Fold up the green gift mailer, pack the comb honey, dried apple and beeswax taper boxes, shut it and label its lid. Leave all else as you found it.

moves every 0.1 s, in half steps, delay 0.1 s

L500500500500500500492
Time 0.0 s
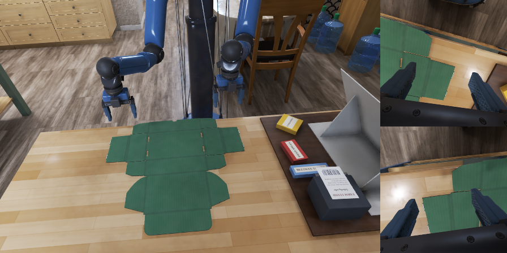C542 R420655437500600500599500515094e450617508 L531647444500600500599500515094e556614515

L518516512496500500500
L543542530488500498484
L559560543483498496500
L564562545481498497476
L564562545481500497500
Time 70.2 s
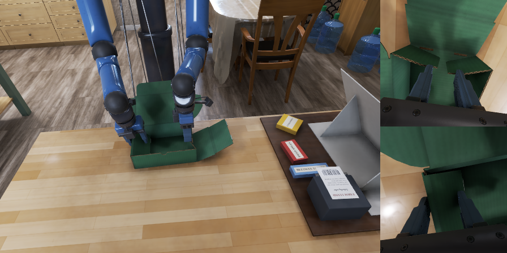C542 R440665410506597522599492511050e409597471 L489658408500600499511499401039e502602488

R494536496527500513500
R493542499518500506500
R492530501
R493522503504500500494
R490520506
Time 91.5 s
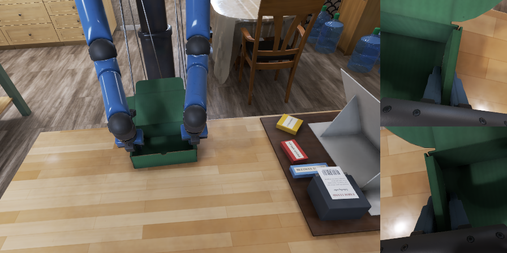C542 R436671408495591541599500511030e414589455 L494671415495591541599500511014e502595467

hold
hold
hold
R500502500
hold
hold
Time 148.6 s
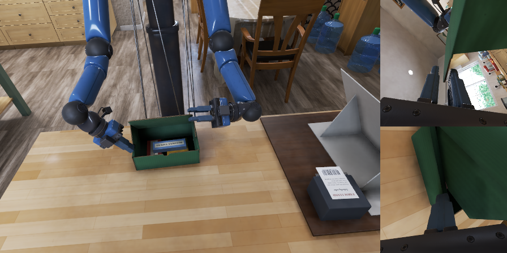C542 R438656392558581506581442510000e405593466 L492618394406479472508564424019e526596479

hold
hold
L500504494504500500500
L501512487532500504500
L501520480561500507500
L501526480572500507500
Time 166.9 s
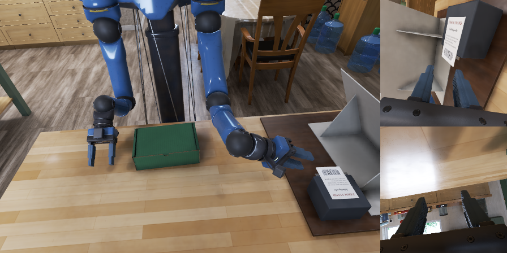C542 R412659377504550414600500505060e407676493 L581641361591541502459591499036e520640436

hold
hold
L504506500500500500496
L528528504
L552550507500498500494
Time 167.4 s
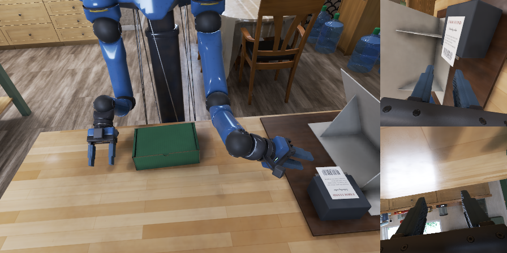C542 R412659377504550414600500505060e407675493 L581641361591541502459591499036e520640436

L561552505
L555544503
L549532504
L542522502
L524510501
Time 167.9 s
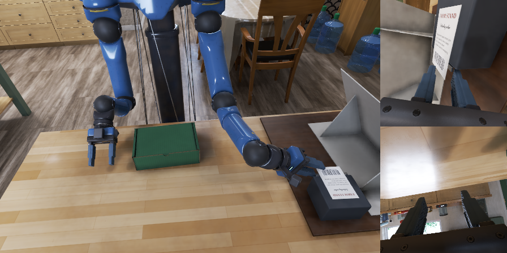C542 R413659377504550414600500505060e407675493 L596654362591541503459591499030e527641438

hold
hold
L498498501500500500470
hold
hold
hold
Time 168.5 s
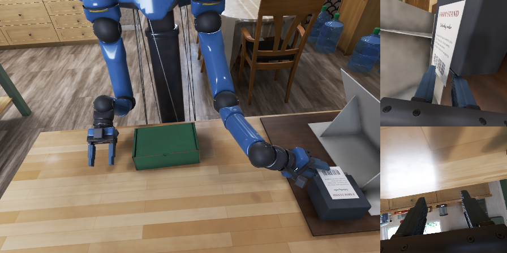C542 R412659377504550414600500505060e407675493 L599655362591541503459591499030e529641438

hold
hold
hold
hold
hold
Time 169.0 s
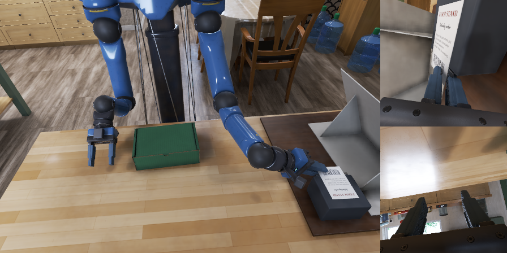C542 R412659377504550414600500505060e407675493 L599655362592539503461592499013e528641438

hold
hold
hold
hold
hold
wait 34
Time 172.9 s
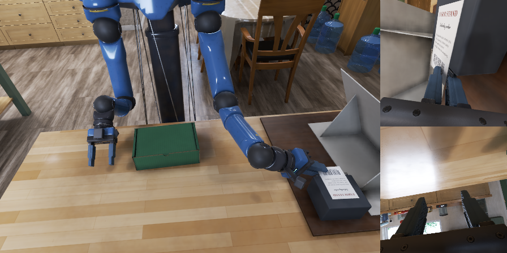C542 R412659377504550414600500505060e407675493 L599655362592539503461592499012e528641438

hold
hold
L500496500
L500484506
L499468513
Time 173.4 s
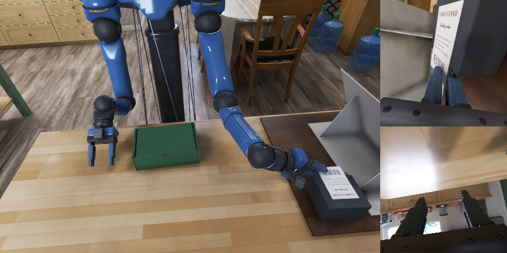C542 R412659377504550414600500505060e407675493 L599655362592539503461592499012e528641438

L496446517
L493428514
L491418510
L491424510
L497456508
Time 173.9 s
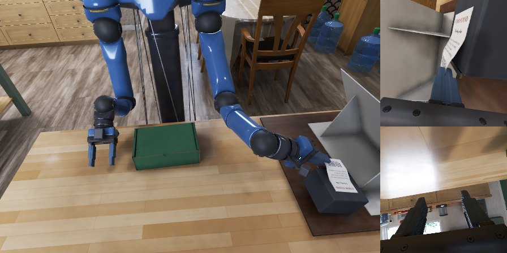C542 R413659377504550414600500505060e407675493 L599642364592540503460592499000e529641438

L501492502
hold
hold
hold
hold
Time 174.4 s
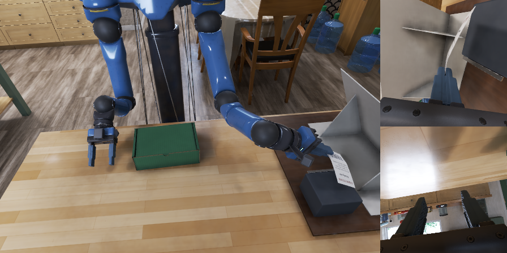C542 R413659377504550414600500505060e407675493 L599637365591541503459591499000e529640437

L498498501
R500500500 L497498499
hold
hold
hold
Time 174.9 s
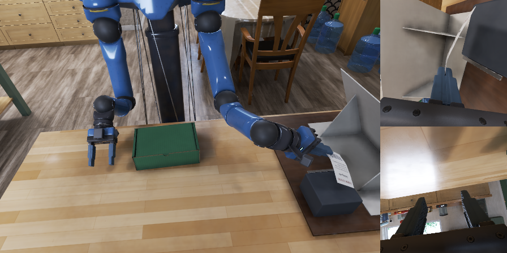C542 R412659377504550414600500505060e407675493 L598636365591541503459591499000e529640437

R501496502 L501496502
R500490500e500492500 L500490500e500492500
R500482500e500482500 L500482500e500482500
R500474500e501472502 L498472501e500472500
R501466502e501464502 L499464503e500464500
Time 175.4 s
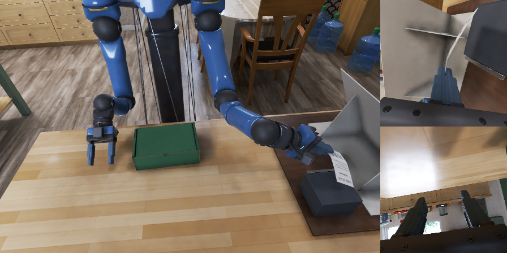C542 R412658377504550414600500505060e407674493 L598635365591541503459591499000e529638437

R501456502e500460500 L501456502e500458500
R498450501e500458496 L501450502e501456497
R500450500e500458494 L500450500e501456497
R500452500e500460496 L500454500e501456497
R500456500e501460497 L500458500e500458500
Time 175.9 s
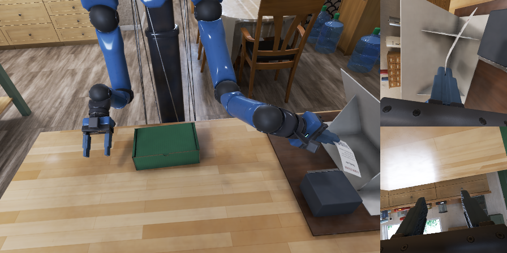C542 R412647377504550414600500505060e407663493 L598623365591541503459591499000e529627437

R500458500e500460500 L500458500e500460500
R500462500e501460502 L500460500e500460500
R500460500e500460500 L500460500e500460500
R500460500e500460500 L500460500e500460500
R500458500e500460500 L500458500e500460500
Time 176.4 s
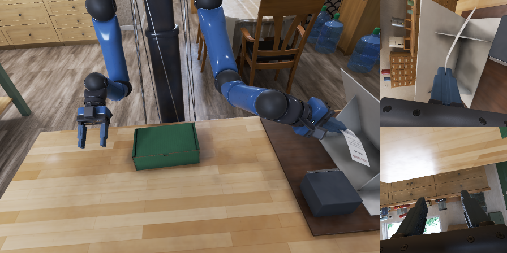C542 R412634377504550414600500505060e407651492 L598610365591541503459591499000e529615437

R500460500e501460502 L500460500e500460500
R500458500e500460500 L499458503e500460500
R499460503e501460502 L499460503e500460500
R499458503e500460500 L500460500e500460500
R500462500e500460500 L500462500e500460500
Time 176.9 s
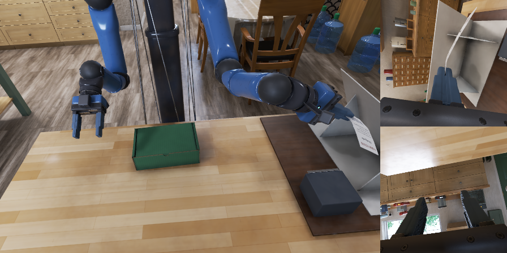C542 R412622377504550414600500505060e407640492 L598599365591541503459591499000e529604437

R500460500e500460500 L500460500e500460500
R500460500e500460500 L500458500e500460500
R500460500e500460500 L500458500e500460500
R500460500e500460500 L501460502e500460500
R500460500e500460500 L501460502e500460500
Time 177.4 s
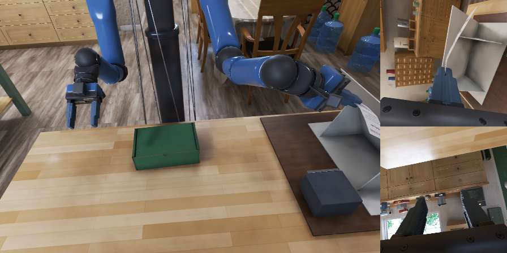C542 R412612377504550414600500505060e407629492 L598589365591541503459591499000e529593436

R500460500e500460500 L500460500e500460500
R501460502e500460500 L500460500e500460500
R501460502e500460500 L498460501e500460500
R500460500e501460502 L498462501e500460500
R500466500e500460504 L500466500e499462503
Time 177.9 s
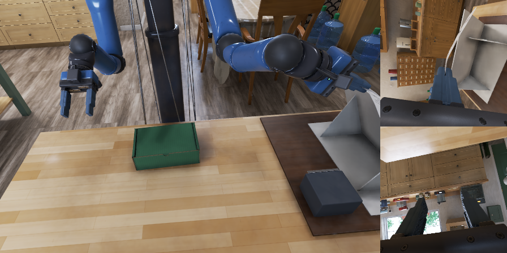C542 R412600377504550414600500505060e407618492 L598577365591541503459591499000e529582437

R500476500e499464509 L500474500e499468503
R500484500e500478506 L501486502e501480502
L501494502
L500498500
hold
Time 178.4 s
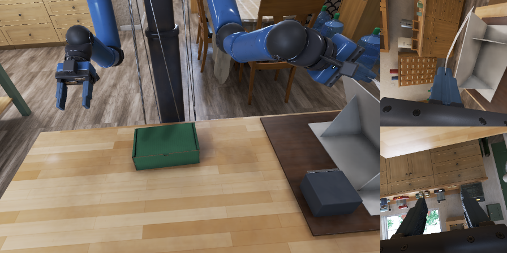C542 R412595377504550413600500505060e407610493 L598571365591541503459591499000e529575437

hold
hold
R512536534520498501485 L467518503503526501500
R522576564538496504470 L435536505504552500500
R525588576545496505500 L422542510504562500500
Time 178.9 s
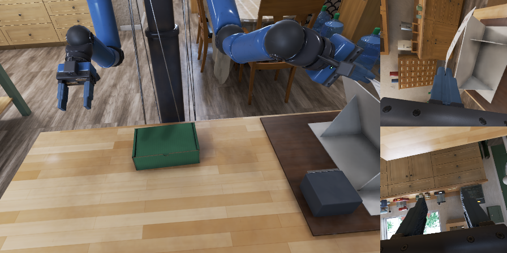C542 R414598379505555417600500506060e407611494 L595573365591541496459591503000e527579440

R526586578545498503460 L419540509506562500500
R527588577545498503460 L418542510506560500500
R527586576547496504460 L417544508504560500500
R527586576547496504465 L418544505506560500500
R524578570542496502500 L416544506506560500500
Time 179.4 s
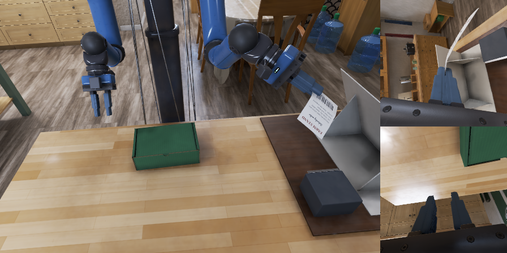C542 R421623401504585448600501509021e407611500 L573585368574543448469590530000e520601466

R514546544527498502500 L413544510505562502500
R504514516 L415544513505562502500
L413546514507560501500
L411546515507562501500
L413546514507562501500
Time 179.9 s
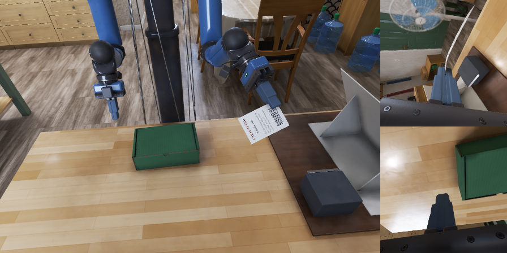C542 R425634410503594466599500511000e407611502 L551596371539546420489588546000e517609488

L411546515507562501500
L410548517505562502500
L411548521505562502500
L412546523507562501500
L412546523507562501500
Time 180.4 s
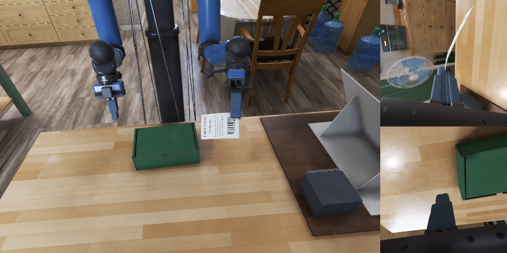C542 R424634410503594466599500511000e407611502 L524610376484551416520585548000e516610498

L412546523507562501500
L413546525507562501500
L414546529507562501500
L415546530509562501500
L417546530508562499500
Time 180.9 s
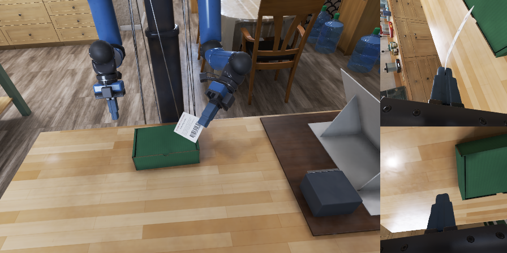C542 R424634410503594466599500511000e407611502 L500622384441555441544583534000e517610494

L418544531506562500500
L420544533507562501500
L426540530507558501500
L456522518504536500500
L488506507
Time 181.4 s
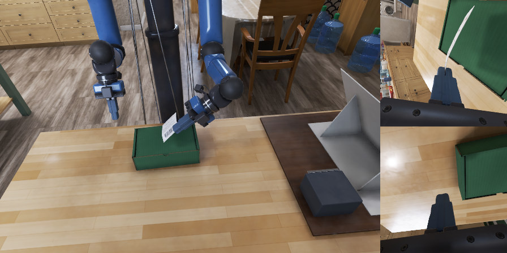C542 R425634410503594466599500511000e407611502 L478634393419557487556582509000e517607480

hold
hold
hold
hold
R499500498 L499502498
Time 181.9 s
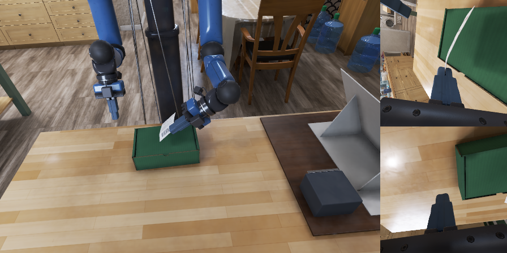C542 R425633410503594466599500511000e407611502 L476635394419557491557582506000e517606478

R499500498 L501502497
hold
hold
hold
R535508501511498491500 L500536500
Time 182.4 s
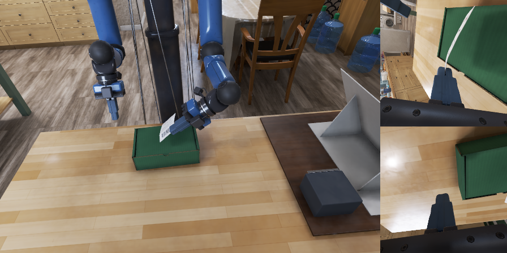C542 R424634410503594466599500511000e407611501 L476635393419557491557582506000e517606478

R569518500521496483500 L499568498
R582520499525496481500 L501566497
R584520500527496480500 L506550498
R585520502526496479500 L507538501
R581518503524496479500 L508530503
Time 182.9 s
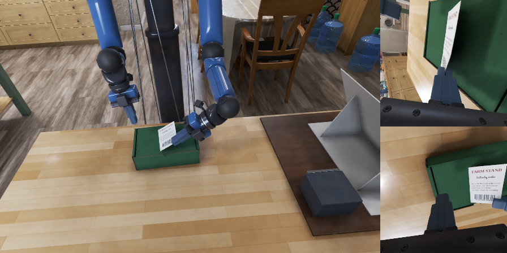C542 R444639410519597486598482512000e410610491 L477650393418557491557582506000e517606477

R581516503524496479500 L505516502
R581518502522496480500
R575532504514498488500 L500500500
R565546506
R544546506
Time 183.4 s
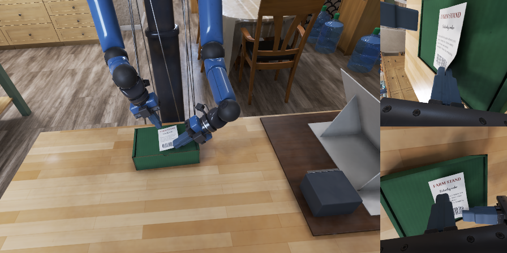C542 R465646411534594504594466510000e415608481 L477653393419557491557582506000e517605477

R523540504
R510536503
R501532502 L498498501500500500512
R498518501
hold
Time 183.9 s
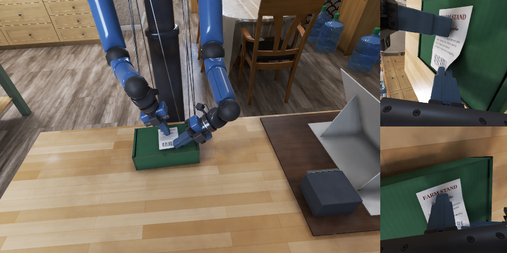C542 R470655411534594504593466510000e417608481 L478653393419558491557582506000e517605477

hold
L506502498
L526500500
L547494504
L557480507
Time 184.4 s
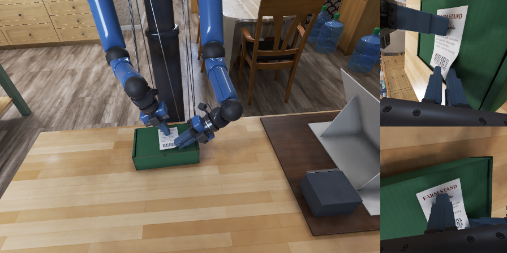C542 R470655411534594504593466510000e417608481 L481652394419557491557582506012e518605477

R501506497 L560468510498500496513
R513484484 L557462524495498478500
R528460467 L553460541492494460528
R535472460 L551466555491490445500
R536502461 L549470562487490436536
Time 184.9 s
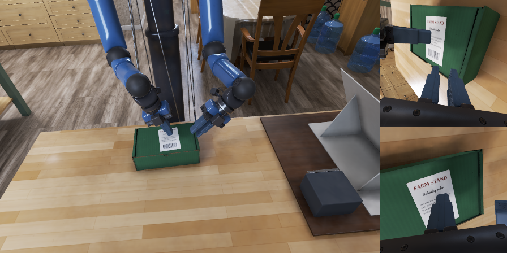C542 R474650406534594504593466510000e419606477 L497643401433573485573568505026e519608485

R524524475 L548470565485490433500
R510532492499500498510 L548468565485490433523
R496504502497500499506 L549466566486488434500
R484462502496500502515 L548466565486488434500
R454450508492502507500 L533476543490494454500
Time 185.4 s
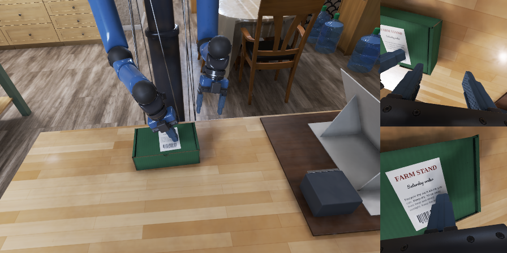C542 R478654402534594504593466510000e422604471 L510636417484594470598520508070e514611508

R421458513486504512529 L513490516497498482500
R401466517482502514500 L503498501
R394470515481502516528
R392472516481504516500
R393472518481504516514
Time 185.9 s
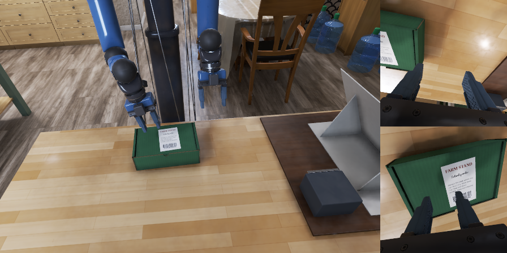C542 R455642406522597488597479512042e415608483 L514632422504594466599500511070e514611514

R394472520481502516500
R393470518481502516515
R393470518481504516500
R397472516481504516500
R429482512487502512500
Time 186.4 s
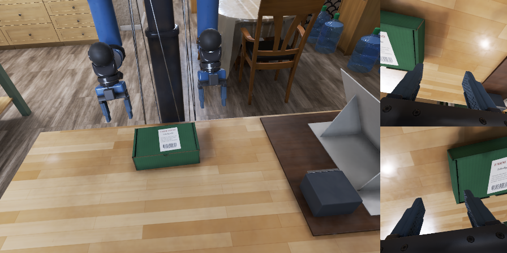C542 R425634411508595470599495511070e407611499 L514632422504594466599500511070e514611514

R472492505
R496498500499500503500
hold
hold
hold
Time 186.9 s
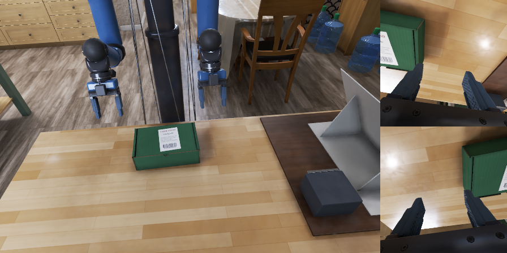C542 R419632412504594466599500511070e406611504 L514632422504594466599500511070e514611514

hold
L499498503
hold
hold
hold
hold
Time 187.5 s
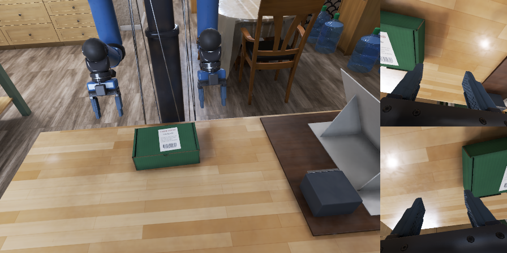C542 R419632412504594466599500511070e406611504 L514632422504594466599500511070e514611514

hold
hold
hold
hold
hold
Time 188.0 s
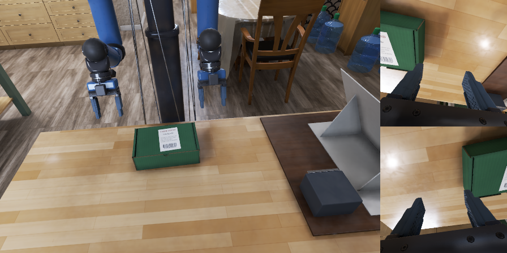C542 R419632412504594466599500511070e406611503 L514632422504594466599500511070e514611514

done
